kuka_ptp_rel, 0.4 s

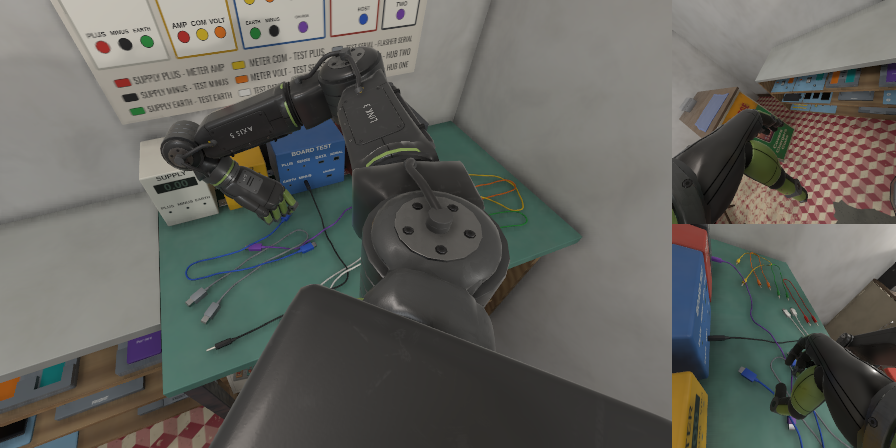R joints 88 63 -107 91 -88 110 26, 358 -446 72, 3 -21 -98, -99 -13 0, 18, tips 17 24 106, 17 70 108, 6 43 74, -10 40 66, -22 39 59. L joints 110 96 -85 141 82 -81 46, 333 326 258, 0 0 -100, -100 0 0, 96, tips 15 12 123, 21 -106 124, 4 -106 125, -13 -107 122, -28 -104 102. Torso joints 458. Base. Head -67 50. Camera 52 -71 573, 26 -60 -76, -92 -39 0

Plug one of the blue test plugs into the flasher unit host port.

R: PTP_REL {A1 -3.81, A2 -4.47, A3 -2.37, A4 -5.53, A5 -4.05, A6 -1.81, A7 8.93}
R: GRIP(12.3)
R: SET_thumb({thumb_x 0.1, thumb_y 2.3, thumb_z -1.2})
R: SET_index({index_x 0.3, index_y -2.3, index_z -1.1})
R: SET_middle({middle_x 0.0, middle_y 1.0, middle_z -0.1})
R: SET_ring({ring_x 0.0, ring_y 1.0, ring_z 0.0})
R: SET_little({little_x 0.9, little_y -0.2, little_z 0.1})
L: PTP_REL {A1 -0.03, A2 0.02, A3 -0.04, A4 -0.01, A5 -0.05, A6 0.05, A7 -0.02}
